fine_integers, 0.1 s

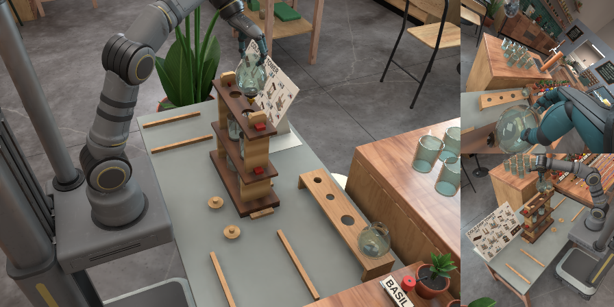R 483 115 510, 0 0 -100, 50 -87 1, 39, tips 12 12 105, 18 64 105, 3 65 105. Base. Camera 116 -734 1011, 24 70 -67, 94 -35 -3
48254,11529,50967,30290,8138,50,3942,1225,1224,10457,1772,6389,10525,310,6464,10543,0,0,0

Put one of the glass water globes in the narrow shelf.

47544,12037,49086,30334,8129,-4,2450,1457,4418,9558,1687,4400,10025,378,5274,10170,5,-20,1
